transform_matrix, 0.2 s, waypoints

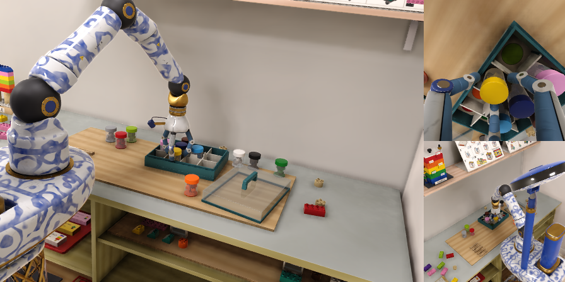R 530 -155 68, 0 -1 -100, 98 18 -1, 54, tips 0 -36 146, 30 17 146, -30 17 146. Base. Camera -629 -697 625, 88 31 -36, 36 -93 10
matrix: -0.183 0.983 -0.004 0.530 0.983 0.183 -0.008 -0.155 -0.008 -0.005 -1.000 0.068; gripper: 0.054; thumb: 0.000 -0.036 0.146; index: 0.030 0.017 0.146; middle: -0.030 0.017 0.146
base: 0.000 0.000 0.000

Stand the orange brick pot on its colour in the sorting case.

matrix: -0.183 0.983 -0.003 0.530 0.983 0.183 -0.008 -0.155 -0.008 -0.005 -1.000 0.082; gripper: 0.056; thumb: 0.000 -0.036 0.147; index: 0.031 0.018 0.147; middle: -0.031 0.018 0.146
